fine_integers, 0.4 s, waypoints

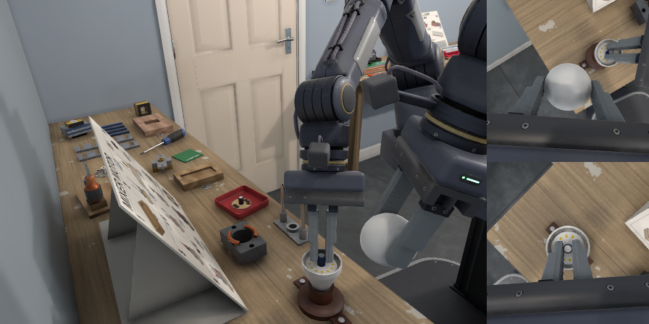R 579 141 96, 24 36 -90, 83 -55 0, 11. L 566 251 198, 30 -17 -94, -49 -87 0, 58. Camera 821 484 449, -32 -84 -43, -92 39 -7
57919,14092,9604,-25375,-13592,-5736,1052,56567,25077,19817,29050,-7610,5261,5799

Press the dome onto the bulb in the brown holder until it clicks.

57953,14007,9399,-25500,-13664,-5537,2352,56640,25088,19824,29045,-7613,5259,5202
